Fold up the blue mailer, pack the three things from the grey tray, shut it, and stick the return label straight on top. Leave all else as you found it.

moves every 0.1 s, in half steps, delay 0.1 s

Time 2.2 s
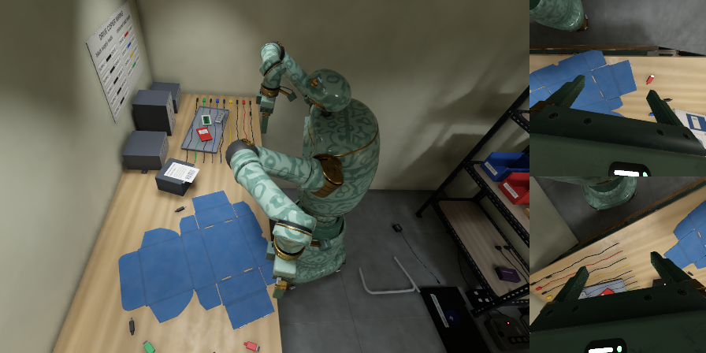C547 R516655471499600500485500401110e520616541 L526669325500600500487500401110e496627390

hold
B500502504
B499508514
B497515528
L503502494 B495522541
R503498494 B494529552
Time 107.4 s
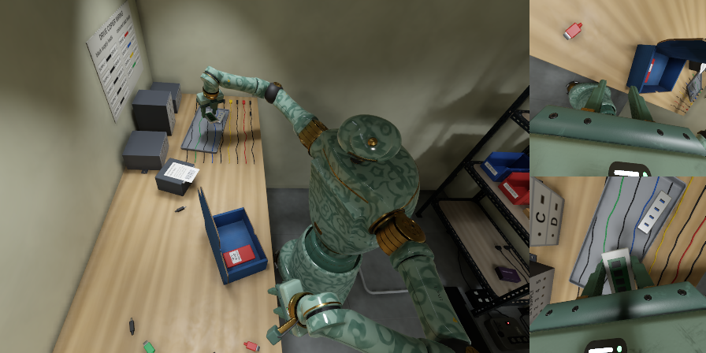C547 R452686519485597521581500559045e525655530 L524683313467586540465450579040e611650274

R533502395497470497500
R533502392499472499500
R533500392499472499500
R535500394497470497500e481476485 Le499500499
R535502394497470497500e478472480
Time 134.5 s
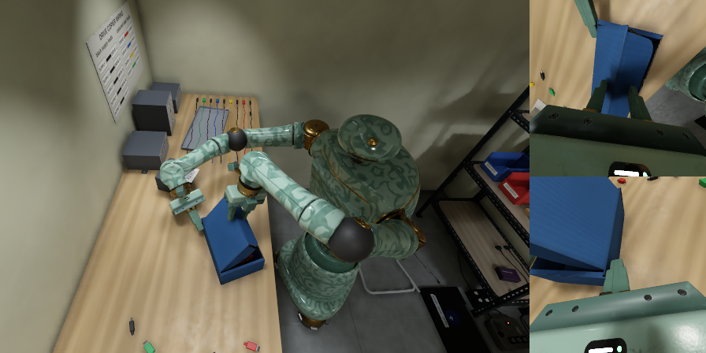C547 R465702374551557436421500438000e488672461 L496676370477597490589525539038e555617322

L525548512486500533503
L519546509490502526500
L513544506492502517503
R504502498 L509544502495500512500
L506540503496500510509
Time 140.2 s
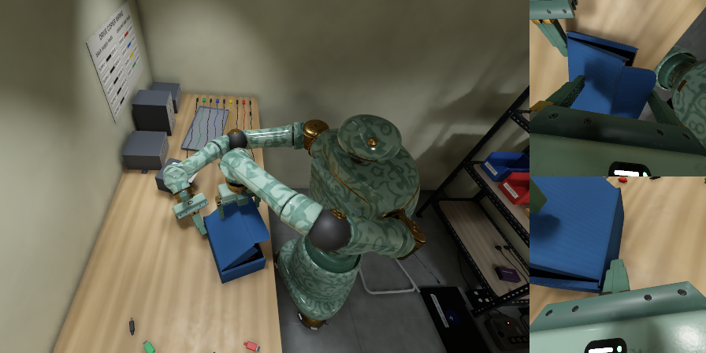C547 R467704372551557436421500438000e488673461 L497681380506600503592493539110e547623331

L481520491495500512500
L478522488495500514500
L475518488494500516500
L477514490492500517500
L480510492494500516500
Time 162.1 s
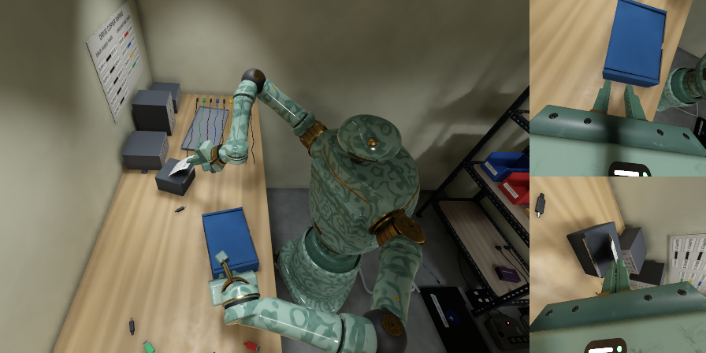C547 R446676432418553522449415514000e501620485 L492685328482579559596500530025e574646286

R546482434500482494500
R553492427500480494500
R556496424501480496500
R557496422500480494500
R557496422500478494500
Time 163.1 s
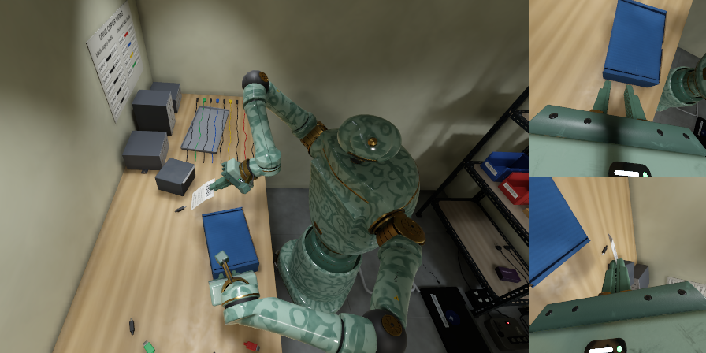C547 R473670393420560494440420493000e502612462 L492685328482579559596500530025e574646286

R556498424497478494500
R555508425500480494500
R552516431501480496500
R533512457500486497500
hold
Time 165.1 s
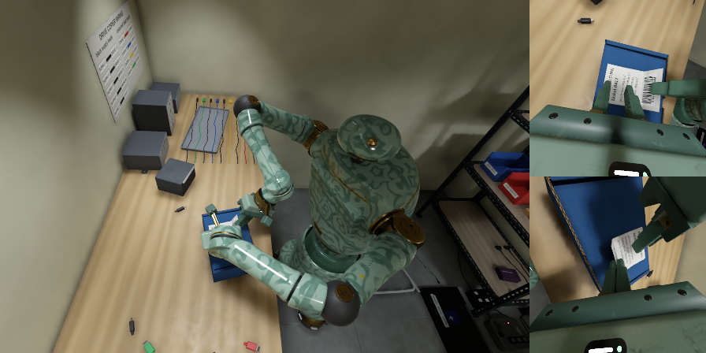C547 R495691373446583485420444477000e497625445 L481693367483579559596499528025e554649302

L499518504
R501498501 L501512501
hold
hold
R501498501499500499512
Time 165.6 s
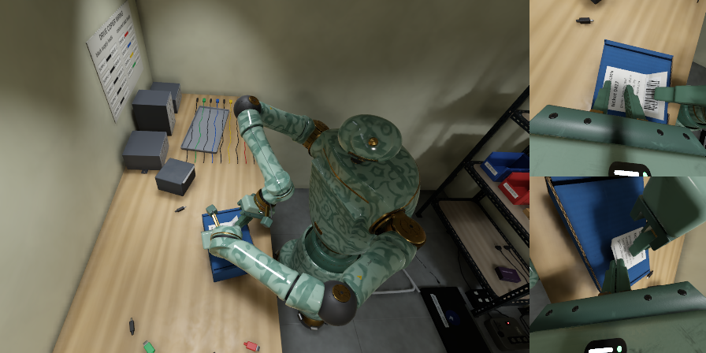C547 R495691373446583485421444477000e497625445 L480696368482579559596501529025e554651302

hold
hold
hold
R507484504500500500504
R517464511
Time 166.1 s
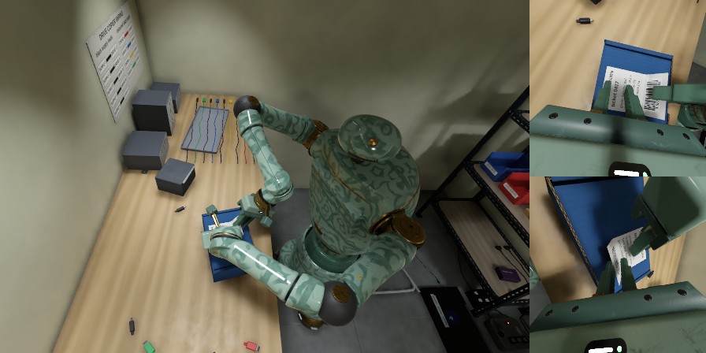C547 R495691373446583485420444477012e497625445 L480696368482578559596501529025e554651302

R517452532500500500512 L506500503
R505448566 L514482505
R490448591500500500512 L530466511
R485448603 L552464517
R488460581 L559482516
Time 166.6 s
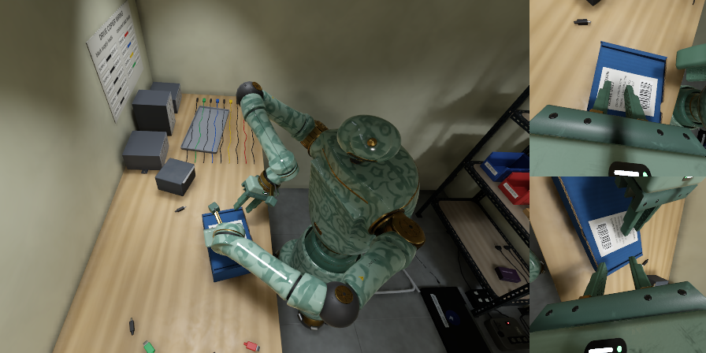C547 R497679386446583484421444477040e499618459 L483693369482579559596500529025e555649301

R495482538 L546502512
L531518507
L519526503
L510526504
L506522503
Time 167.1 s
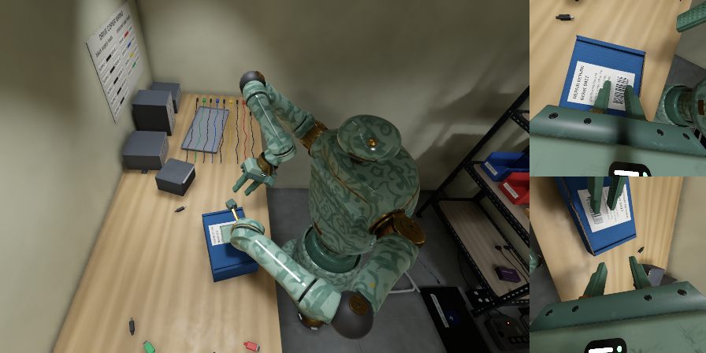C547 R495674397446583484421444477040e500617472 L494694372482579559596500529025e560648295

L503516500
hold
hold
hold
hold
R490480537500500500530 L501480499
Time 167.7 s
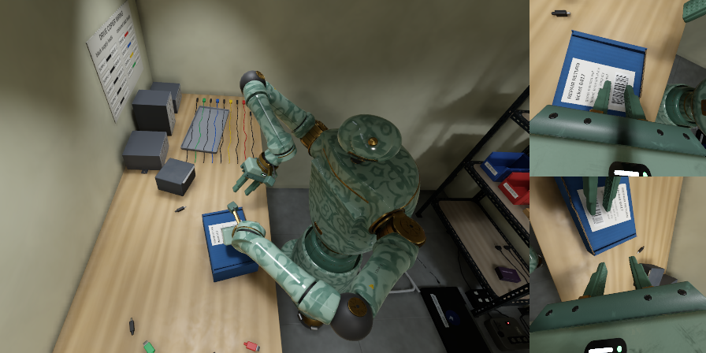C547 R496674397446583485421444477040e500617472 L495697373482579559596500529025e560650295

R479464568 L503454494499500499508
R487472553 L508438483
R498490520 L516444458499500501512
L522452431e547472470
L526456418501502499513
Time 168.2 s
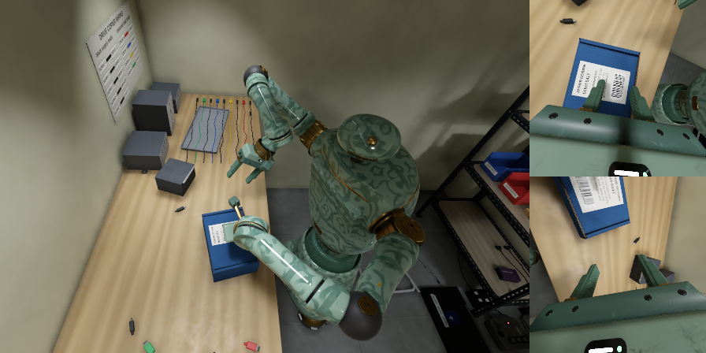C547 R493669407446583484421444477070e503617484 L496686368482579558596501529045e564645293

L529456415
L530456414500500500512
L531456412
L529460418
L516476450
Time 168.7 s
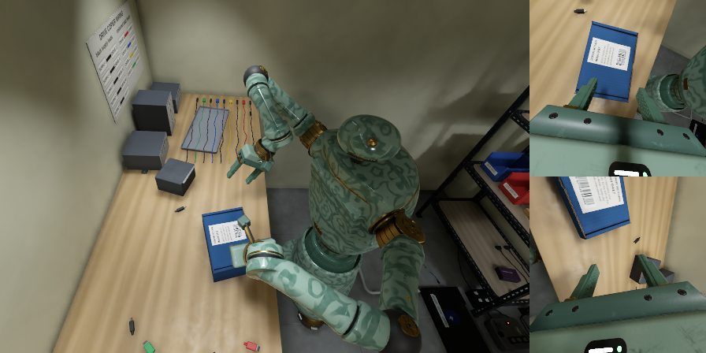C547 R493669407446583485421444477070e503617484 L504674344482579559596501529070e579641284

hold
L500500500
hold
hold
hold
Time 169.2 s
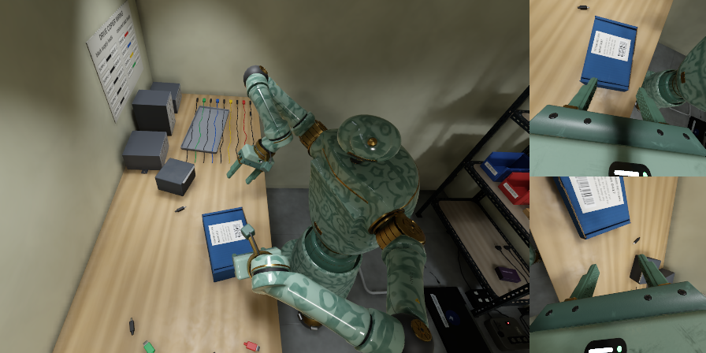C547 R493669407446583485420444477070e503617484 L506671338482579559596500528070e583640282

hold
hold
hold
hold
hold
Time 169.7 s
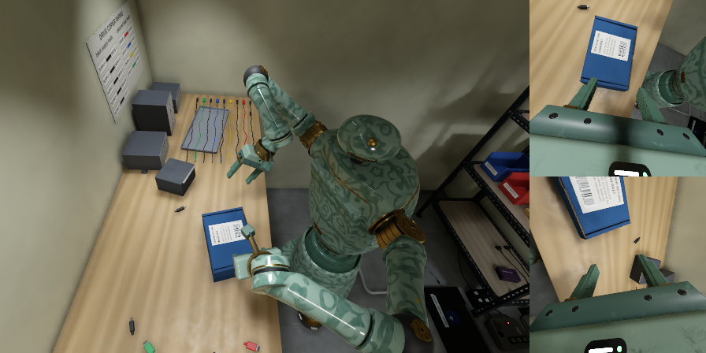C547 R493669407446583485421444477070e503617484 L506671338482579559596500528070e583640282

hold
hold
hold
hold
hold
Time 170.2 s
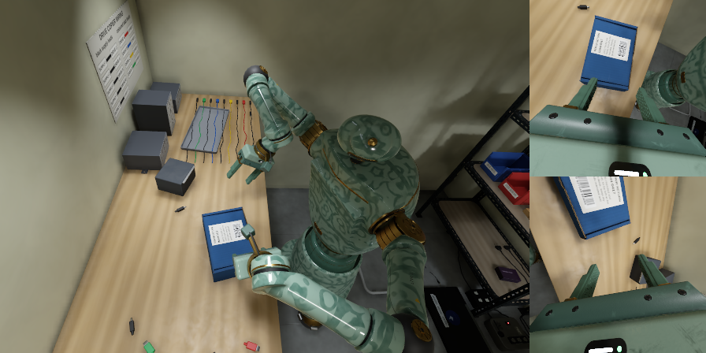C547 R493669407446583485421444477070e503617484 L506671338482579559596500528070e583640282

done
